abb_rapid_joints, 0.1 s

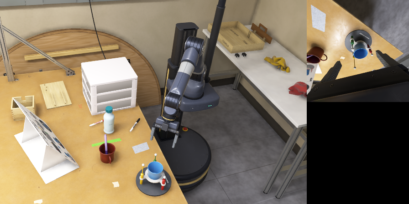R joints 41 42 70 0 45 -1, 522 -395 220, 29 -24 -93, 64 77 0, 109. Torso joints 489. Base. Camera 1549 -923 1407, -71 31 -63, 33 94 9
MoveAbsJ [40.6,42.4,70.0,0.3,45.3,-0.7], vmax, fine, tool0;
g_MoveTo 109.0;
Set_torso [489.4];
Set_base [0.0,0.0,0.0];

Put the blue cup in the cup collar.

MoveAbsJ [40.7,40.5,71.5,0.3,46.0,-0.8], vmax, fine, tool0;
Set_base [-0.1,0.0,0.0];
